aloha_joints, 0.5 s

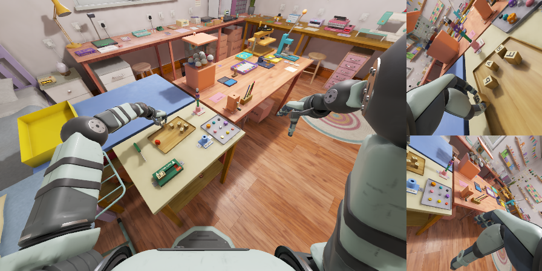R joints 160 -16 -42 118 -44 -12 -3, 479 -294 270, 0 0 -100, 100 0 0, 81, tips 13 -10 103, 18 89 104, 3 90 105, -11 90 102. L joints 102 19 25 50 3 -25 -49, 701 235 42, 1 1 -100, -89 45 -1, 9, tips 13 -24 104, 13 -55 105, 5 -36 57, -9 -34 51. Torso joints 688. Camera 133 1 617, 64 0 -77, 0 -100 0
[1.787, 0.333, 0.436, 0.872, 0.049, -0.431, -0.858, 0.11, 0.013, -0.024, 0.104, 0.013, -0.055, 0.105, 0.005, -0.036, 0.057, -0.009, -0.034, 0.051, 2.784, -0.285, -0.740, 2.065, -0.768, -0.206, -0.061, 1.00, 0.013, -0.010, 0.103, 0.018, 0.089, 0.104, 0.003, 0.090, 0.105, -0.011, 0.090, 0.102, 0.688]

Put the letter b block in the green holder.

[1.968, 0.402, 0.375, 1.101, -0.032, -0.477, -0.999, 0.00, 0.014, -0.034, 0.101, 0.014, -0.045, 0.102, 0.005, -0.037, 0.054, -0.009, -0.035, 0.048, 2.784, -0.285, -0.739, 2.064, -0.768, -0.206, -0.060, 1.00, 0.013, -0.010, 0.103, 0.018, 0.089, 0.104, 0.003, 0.090, 0.105, -0.011, 0.090, 0.102, 0.688]
